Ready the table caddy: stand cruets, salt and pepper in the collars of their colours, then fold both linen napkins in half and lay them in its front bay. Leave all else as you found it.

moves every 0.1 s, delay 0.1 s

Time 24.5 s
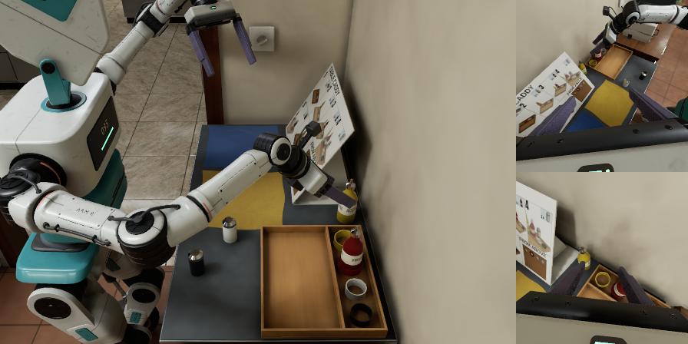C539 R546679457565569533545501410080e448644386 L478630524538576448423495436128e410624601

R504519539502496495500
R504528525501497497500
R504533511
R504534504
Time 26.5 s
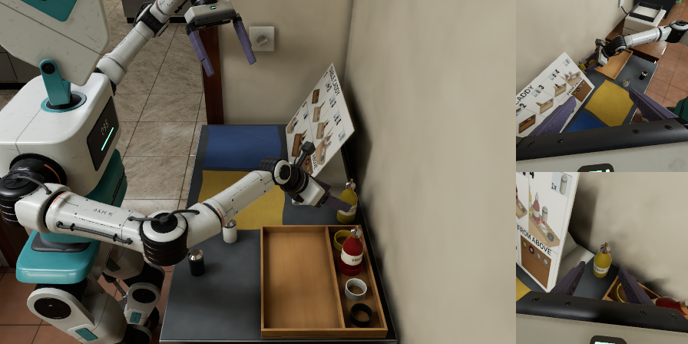C539 R550702472566565537549500413080e451656395 L478630523538576448423495437128e410624601

R514513508501500499500
R519516510
R518517510
R516514509
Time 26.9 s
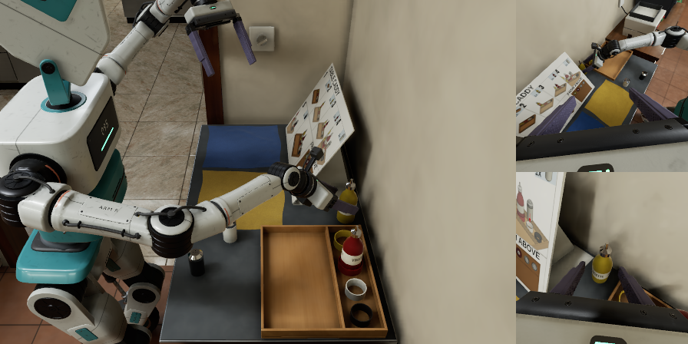C539 R557709476567564538549500413080e452660404 L478630524538576448423495436128e410624601

R511510506
R506506503
R503502501
hold
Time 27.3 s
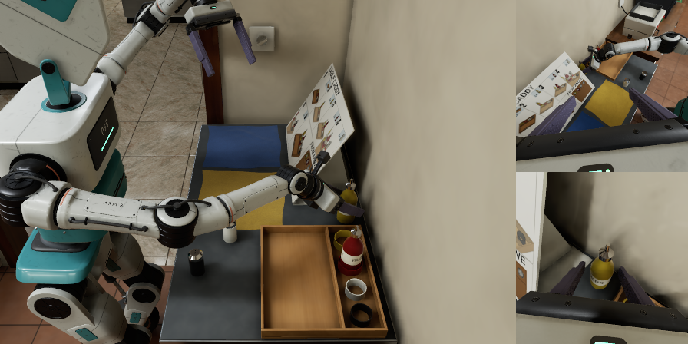C539 R560712478567564538549500413080e453662410 L478630523538576448423495437128e410624601

hold
hold
R501500500500500500460
R502501500500500500460
R501501501500500500460
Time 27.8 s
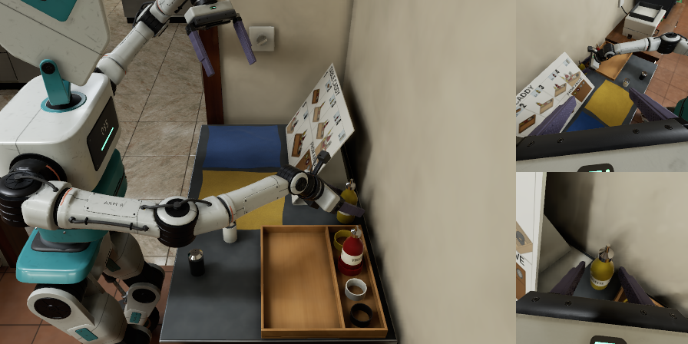C539 R560712478567564538549500413080e453662411 L478630524538576448423495437128e410624601

hold
R500500500500500500460
R500500500500500500460
R500500500500500500490
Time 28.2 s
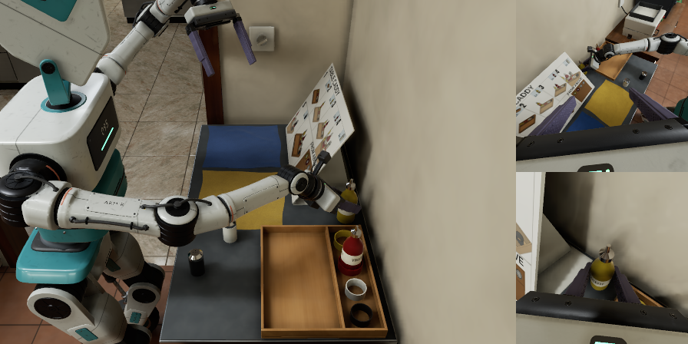C539 R560712478567564538549500413049e453662411 L478630524538576448423495437128e410624601

R500500500500500500490
R500500500500500500490
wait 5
R500494500
R500487499
R500476499
R500469497501501500500
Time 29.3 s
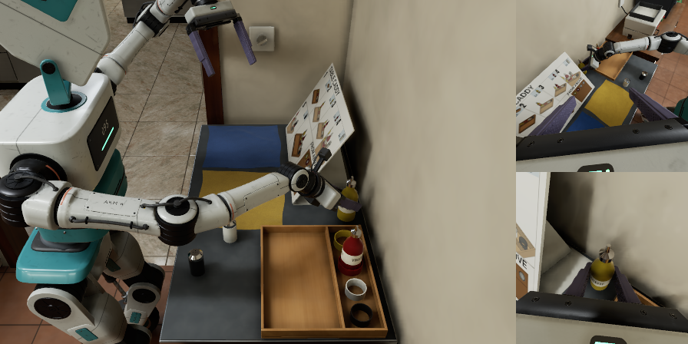C539 R560707478567564538549500413049e453659410 L478630524538576448423495437128e410624601

R498470488500506500500
R497477477500512500500
R495486465500519500500
R493494456500524501500
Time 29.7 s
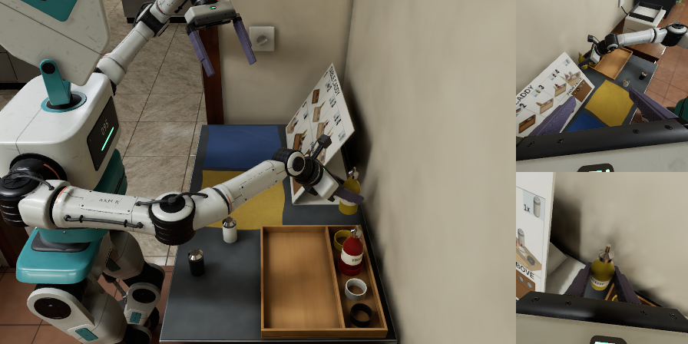C539 R559697468572564525533500406049e453653402 L478630523538576448423495437128e410624601

R492498454500525501500
R492500456500523500500
R495505471500515500500
R498509488500507500500e499500498
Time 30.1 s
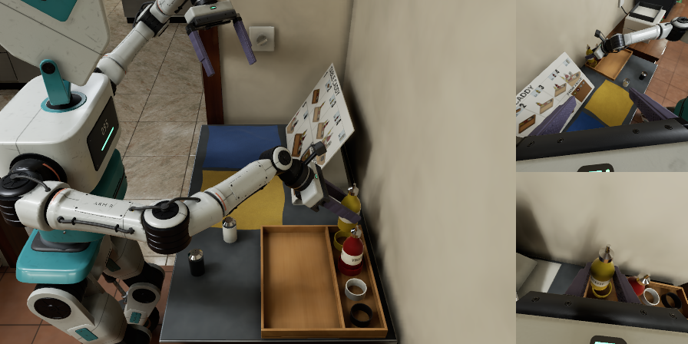C539 R556697451577564502502500400049e452651396 L478630523538576448423495437128e410624601

R499507497
hold
hold
hold
R500505501
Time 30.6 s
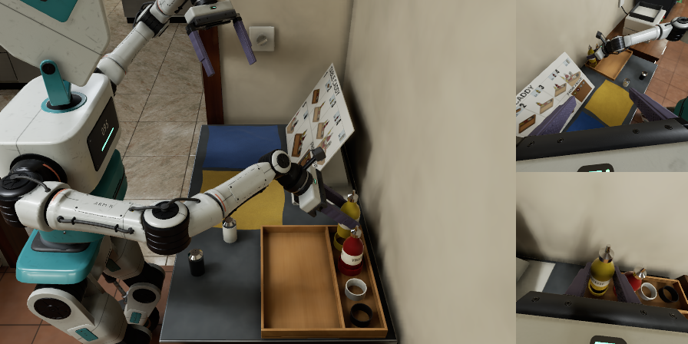C539 R556699450576564500500500400049e452651396 L478630524538576448423495437128e410624601

R501511501
R500516501
R500517500
R500516500
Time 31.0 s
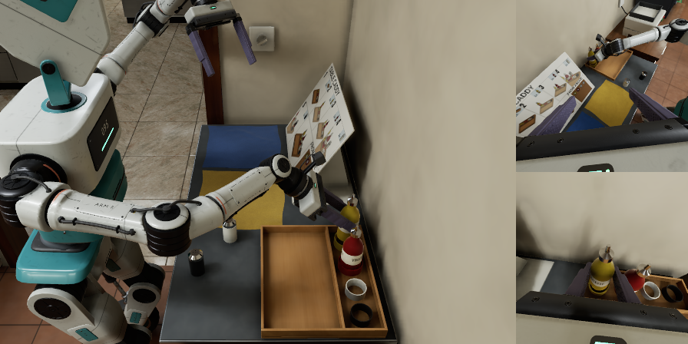C539 R556704450576564500500500400049e452655397 L478630524538576448423495437128e410624601

R500514500
R499509500
R499505501
hold
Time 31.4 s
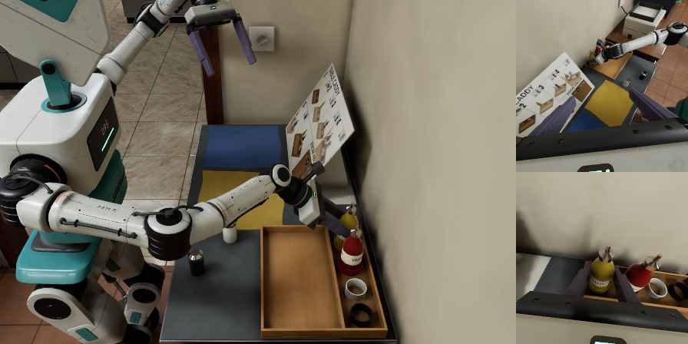C539 R556710450576564500500500400049e452657398 L478630524538576448423495437128e410624601

R500501500
hold
hold
R500501500500500501510
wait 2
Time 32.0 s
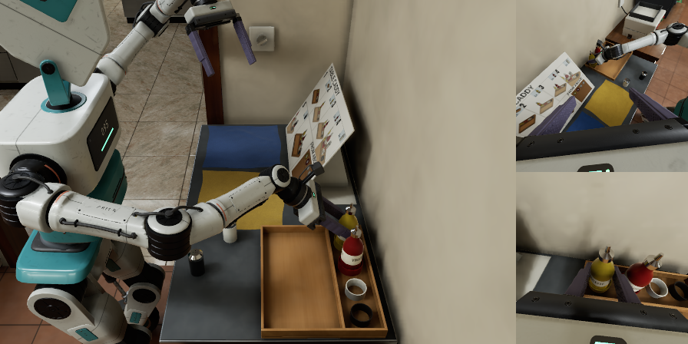C539 R556710450576565500500500400052e452657398 L478630524538576448423495437128e410624601

hold
R498498500
R494494500
R488486500
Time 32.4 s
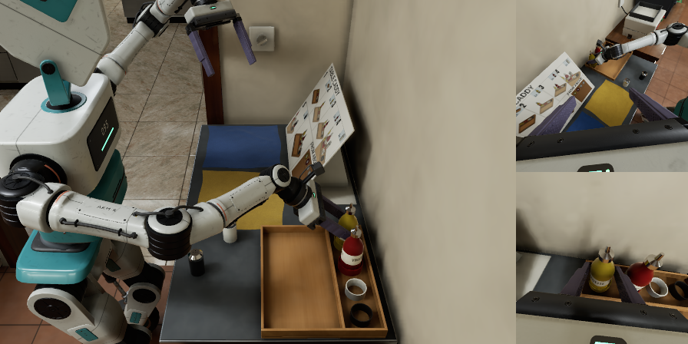C539 R555710450576565500500500400059e452656397 L478630524538576448423495437128e410624601

R482478499
R478469499
R477462500
R474463501501501501540
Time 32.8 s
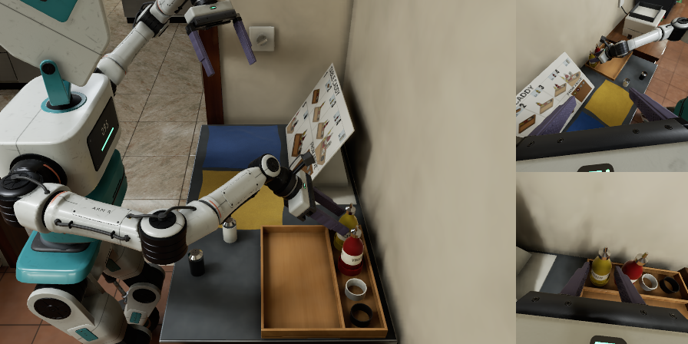C539 R547698450576565500500500400059e450650390 L478630523538576448423495437128e410624601

R469471503501503502540e496481490
R461483504500505505540e497484494
R452495506500506507540e498488497
R447503507501507508540
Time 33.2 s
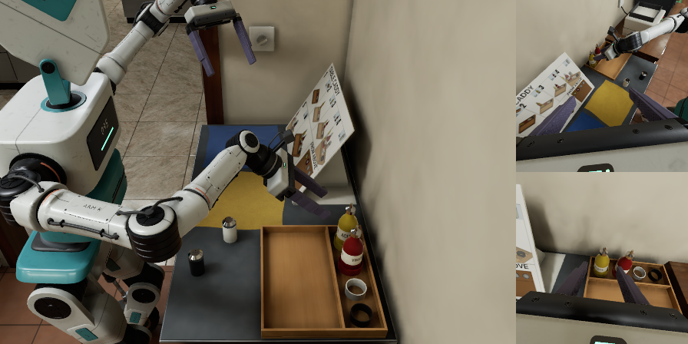C539 R532688452573568497495501400091e448643386 L478630523538576448423495437128e410624601

R446506506501508508528
R446505507501508508500
R446505508501508508500
R446505508501508508500
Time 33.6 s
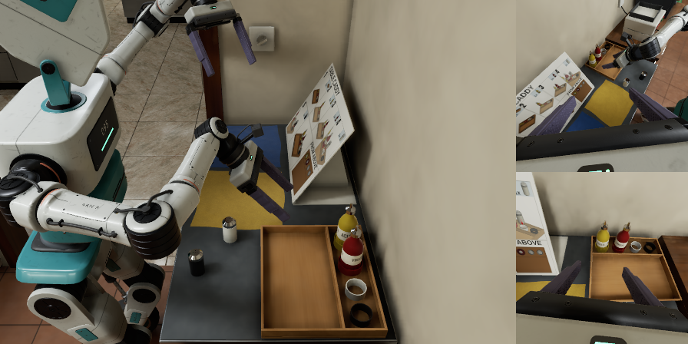C539 R508689455565575491484502401120e449642388 L478630523538576448423495437128e410624601

R446505508501507508500e504496513
R445505508501507508500e502481512
R445504508501508508500e501471515
R449507507501507508500e499469516
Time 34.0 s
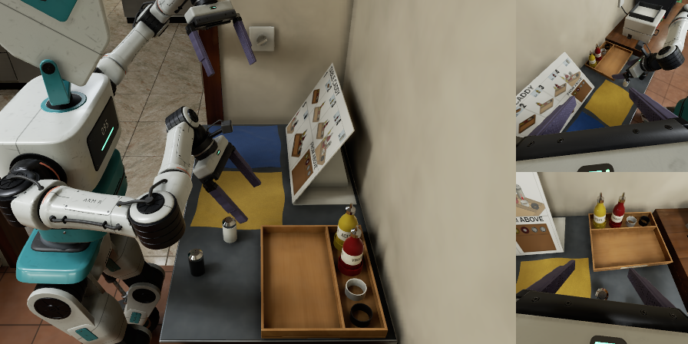C539 R484691458555582486473502404128e450636393 L478630523538576448423495437128e410624601

R458512506501506508500e498473515
R472517503501505506500e499485511
R489521501e501499506
R499517500
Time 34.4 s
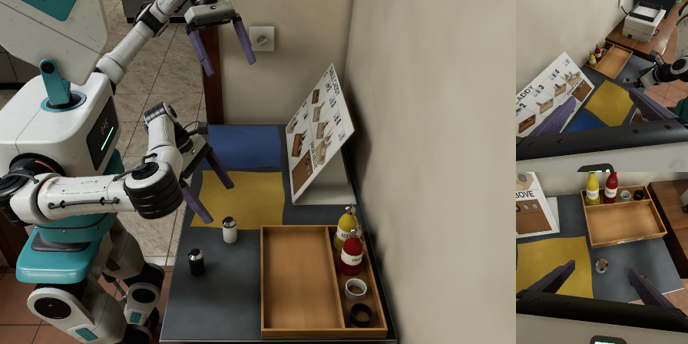C539 R469697460547586483465501406128e449629398 L478630524538576448423495437128e410624601

R501508500
hold
hold
R503504499
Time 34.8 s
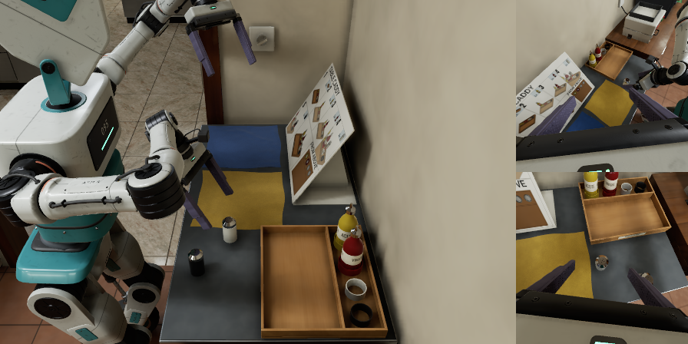C539 R469700460547587483465500406128e450630398 L478630524538576448423495437128e410624601

R506510498
R509518496
R512524496
R513524496499500500500
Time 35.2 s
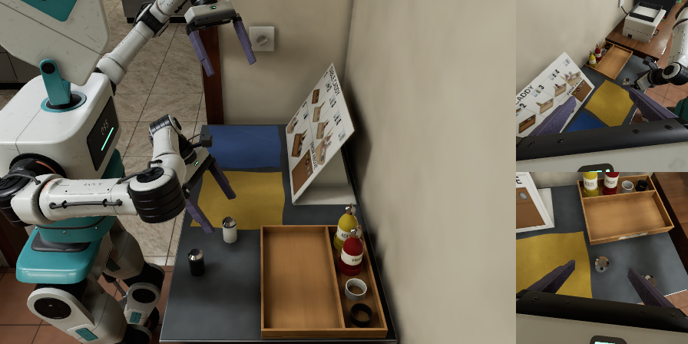C539 R472706458547587483465500406128e450634397 L478630524538576448423495437128e410624601

R511520496
R507514497
R504508498
R502504499
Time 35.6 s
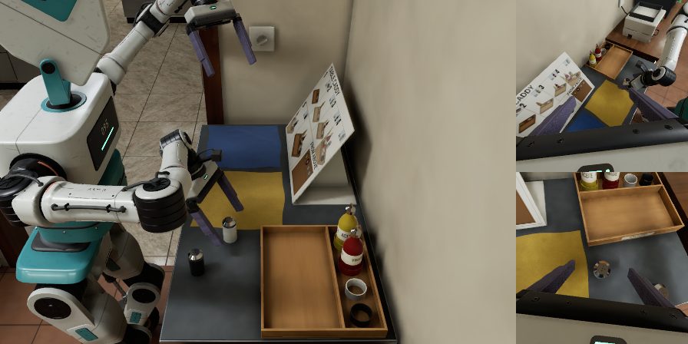C539 R476714457546587482465499406128e451638396 L478630524538576448423495437128e410624601

hold
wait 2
R500500500500500500460
R500501500500500500460
R500501500500500500460
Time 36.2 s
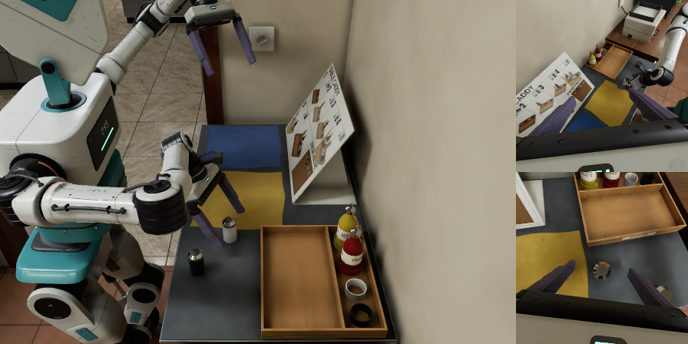C539 R477715457547587482465499406128e451638396 L478630524538576448423495437128e410624601

hold
hold
R500500500500500500460
R500500500500500500460
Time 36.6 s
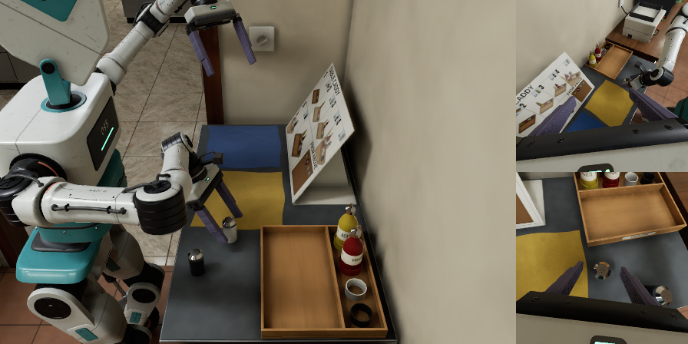C539 R477715457547587482465499406071e451638396 L478630524538576448423495437128e410624601

R500500500500500500460
R500500500500500500460
R500500500500500500490
R500500500500500500490
R500499500500500500490
R500494500
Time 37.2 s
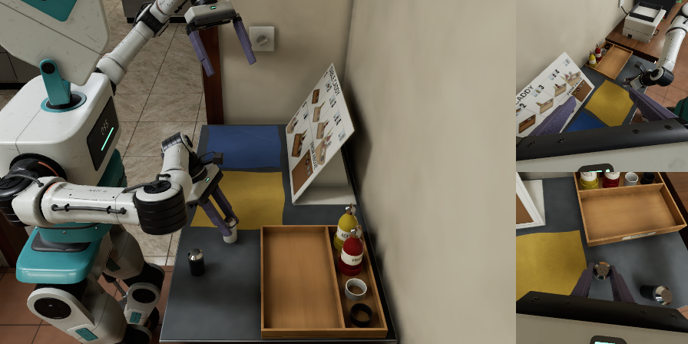C539 R477715457547587482465499406037e451638396 L478630524538576448423495437128e410624601

R500486500
R500474500
R502466497500499500500
R509471486500497500500
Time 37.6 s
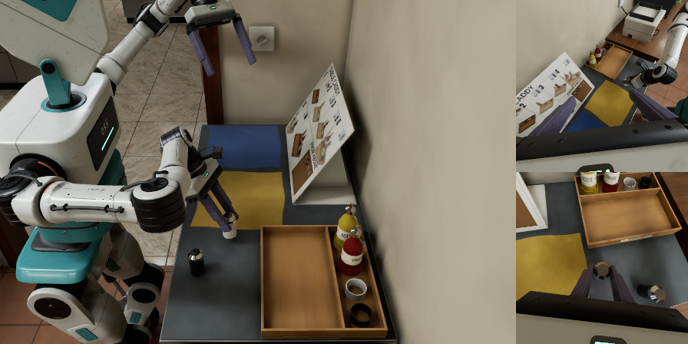C539 R477706457547587483466500406037e449633394 L478630524538576448423495437128e410624601

R518482475500494500500
R530491470500493500500e484496462
R539497470500493500500
R543499471500494500500
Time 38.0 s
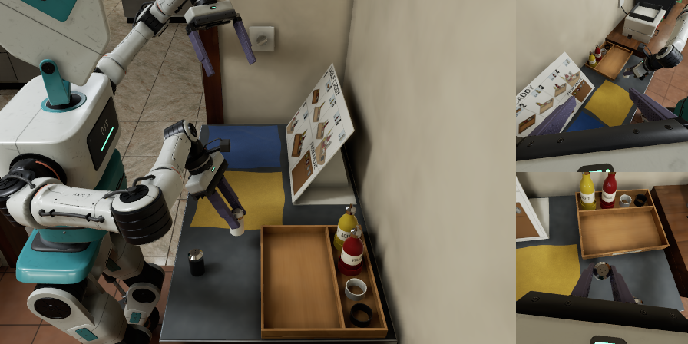C539 R487699446548587487474500403037e443632379 L478630523538576448423495437128e410624601

R545499473500494499500
R546499473500494499500
R546499473500494499500
R546499474500494499500e497504494
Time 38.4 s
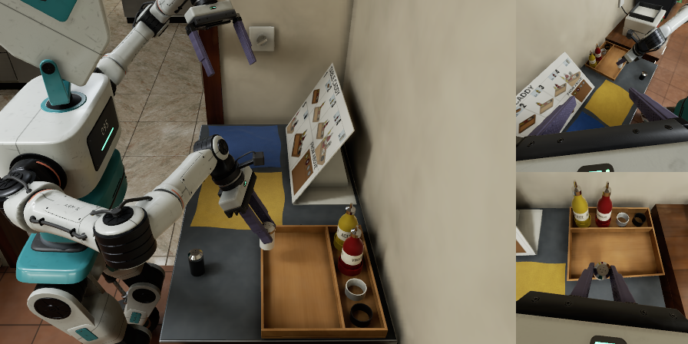C539 R507699433548587491483500401037e440635372 L478630524538576448423495436128e410624601

R545499475500494499500e499504497
R546499476500495499500e502504502
R547499477500495499500
R549499479500495499500
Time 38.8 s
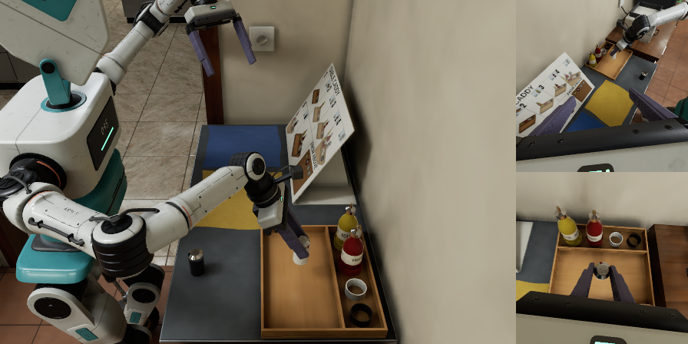C539 R527699422549587496491500400037e441637373 L478630523538576448423495436128e410624601

R549499482500495499500
R547499484500496499500
R544500486500497499500
R531504491500498499500
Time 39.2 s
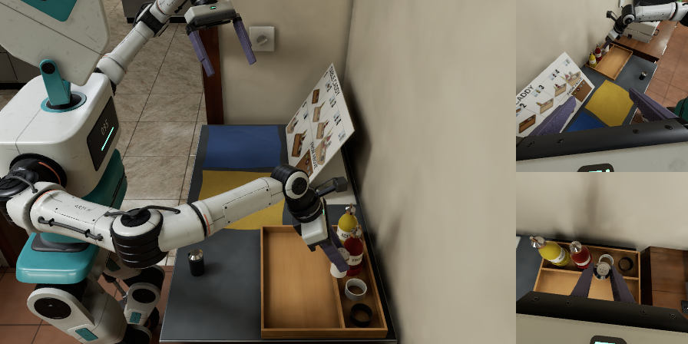C539 R548699413549587499498500400037e448641385 L478630523538576448423495436128e410624601

R515509497
R506507500500499499500
hold
hold
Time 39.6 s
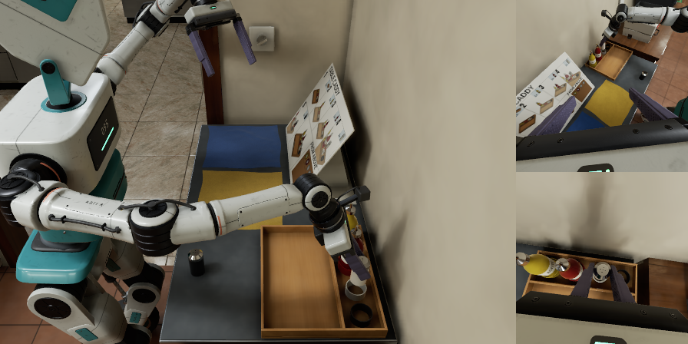C539 R555702411550587500500500400037e449644389 L478630523538576448423495437128e410624601

hold
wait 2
R500499501
hold
hold
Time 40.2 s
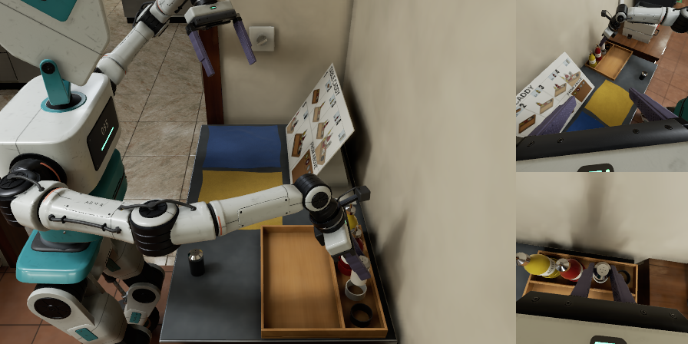C539 R555702412550587500500501400037e449644389 L478630524538576448423495437128e410624601

hold
R499505500
R498511499
R498516498
R499518499
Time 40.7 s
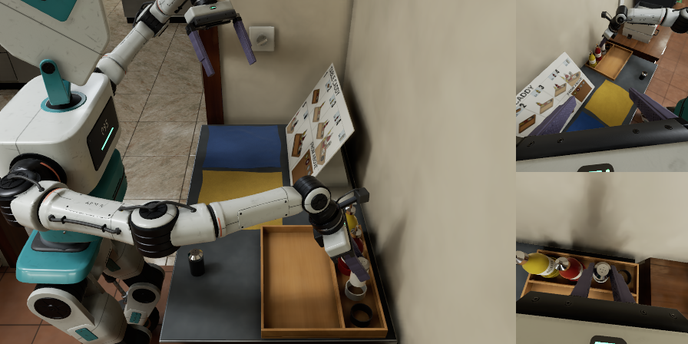C539 R555705411550587500500501400037e449646388 L478630524538576448423495437128e410624601

R500517500
R500515501
R500510501
R500505500
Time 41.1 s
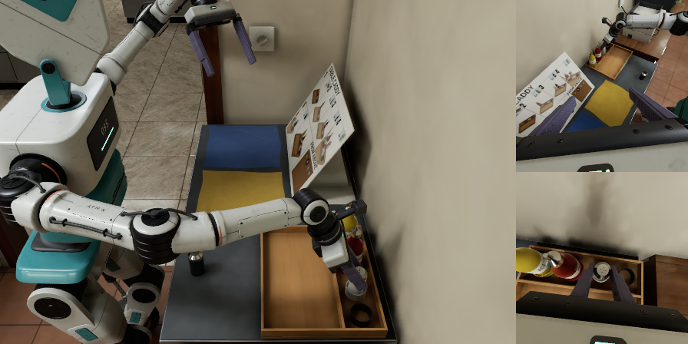C539 R554712411550587500500500400037e449649388 L478630524538576448423495437128e410624601

R500502500
hold
hold
R500501500500500500510
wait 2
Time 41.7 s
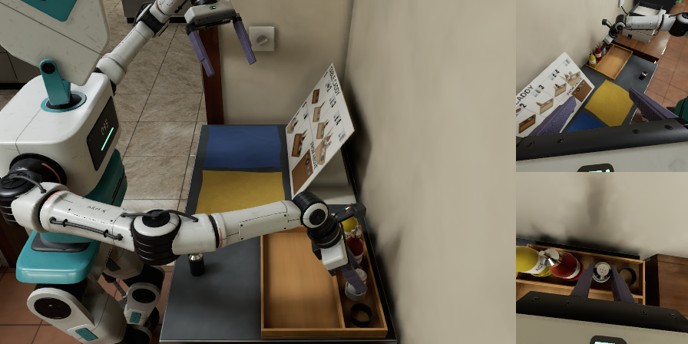C539 R554713411550586500500500400037e449649388 L478630524538576448423495437128e410624601

hold
R499499500
R497494500
R495488500
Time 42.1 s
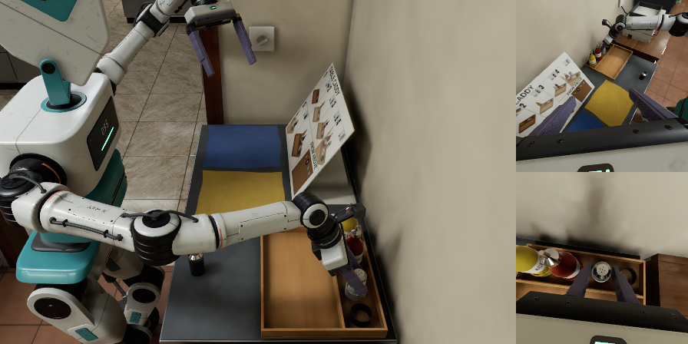C539 R554713411550587500500500400047e449648387 L478630524538576448423495437128e410624601

R491479500
R487469499
R484462500
R481459501500498500540
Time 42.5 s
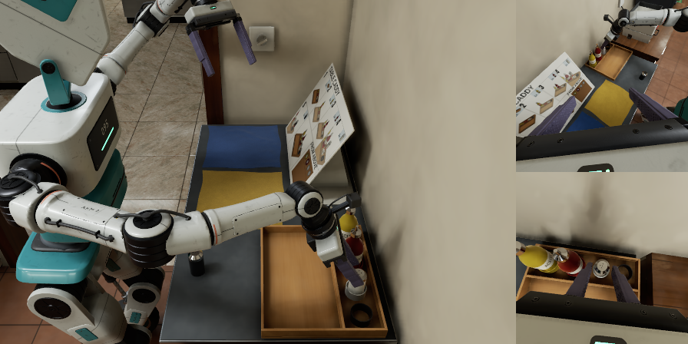C539 R550702411551586500500500400047e446642381 L478630523538576448423495437128e410624601

R472469502501493499540
R462483502503486498540
R454496502504480497540e464502452
R449502504504477496540
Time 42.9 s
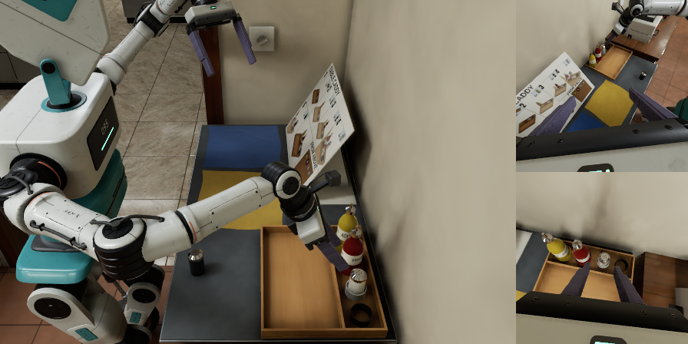C539 R536690412552585510515502401078e434639364 L478630524538576448423495437128e410624601

R446505506504476495540
R446506506505476496521
R446506505505475496500
R445505505505475496500
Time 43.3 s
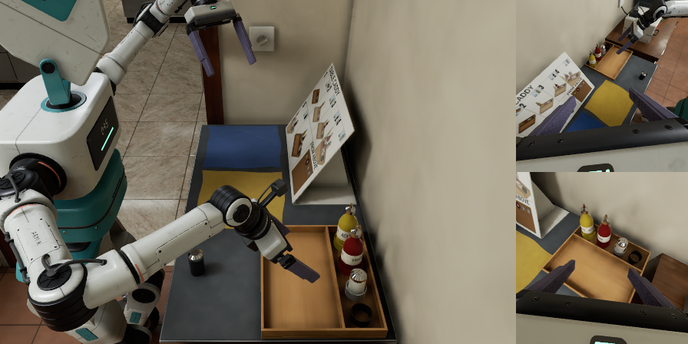C539 R512692414551579533549505413128e414645347 L478630524538576448423495437128e410624601

R444505504505475496500
R444505504504475496500
R444505504504475495500
R444505504505475495500
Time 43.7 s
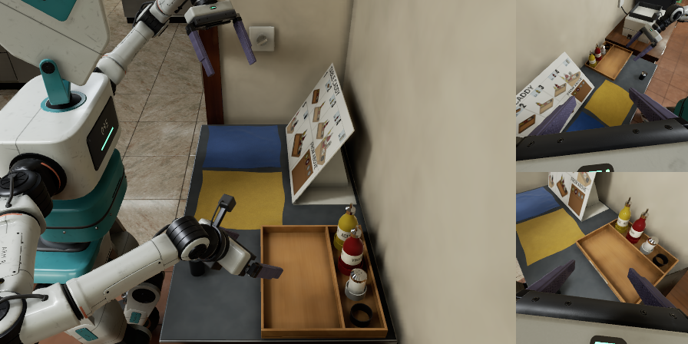C539 R487694416540573555577505437128e394649339 L478630523538576448423495437128e410624601

R444505503505475496500
R444505503505476496500
R449509504504478496500
R458513505503481497500
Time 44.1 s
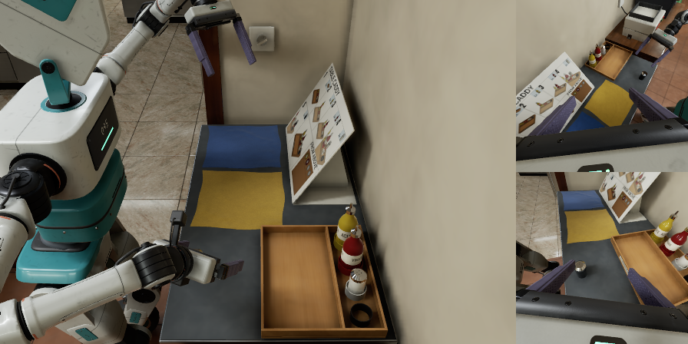C539 R463696417523567571595502468128e378649337 L478630524538576448423495437128e410624601

R476517505502489499500
R492519505501496500500
R499513504
hold
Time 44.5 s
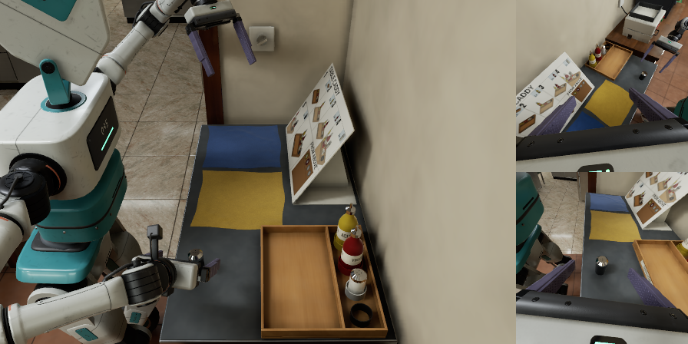C539 R454703419514564575598500482128e377649337 L478630524538576448423495437128e410624601

R500501500
hold
hold
hold
R501503504
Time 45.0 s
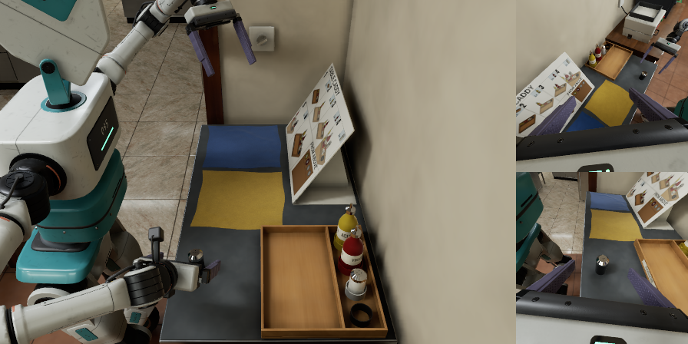C539 R454703420514564575598500482128e378649337 L478630524538576448423495437128e410624601

R502507508
R504513515
R505517520
R504517521
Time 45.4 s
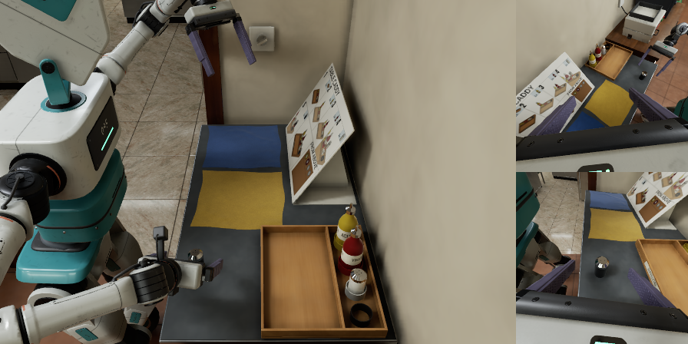C539 R456709426514564575598500482128e383650337 L478630524538576448423495436128e410624601

R503514518
R502510512
R501506506
R501503503
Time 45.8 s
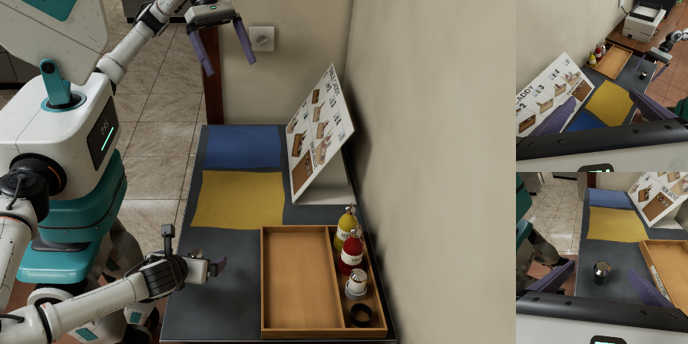C539 R457713431514564575598500482128e388652338 L478630524538576448423495437128e410624601

R500501501
hold
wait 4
R501500499
hold
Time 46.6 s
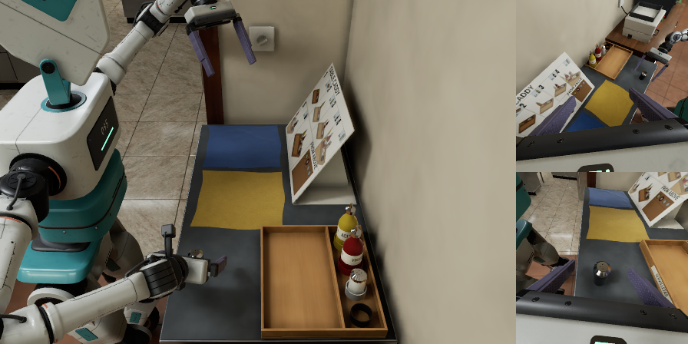C539 R457714432514564575598500482128e388652338 L478630524538576448423495437128e410624601

hold
hold
R499500501500500500460
R498501502500500500460
R499501502500500500460
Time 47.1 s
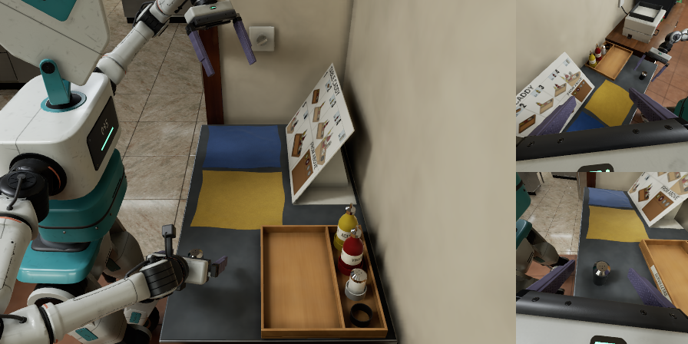C539 R457714432514564575598500482128e388652338 L478630524538576448423495437128e410624601

hold
R500500500500500500460
R500500499500500500460
R500500500500500500460
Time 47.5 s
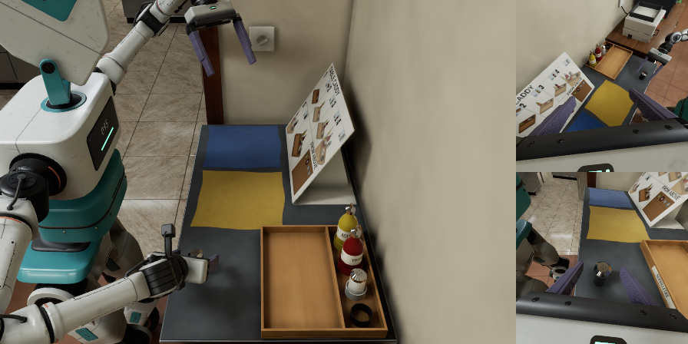C539 R456714432514564575598500482088e388652338 L478630524538576448423495437128e410624601

R500500500500500500460
R500500500500500500460
R500500500500500500460
R500500500500500500460
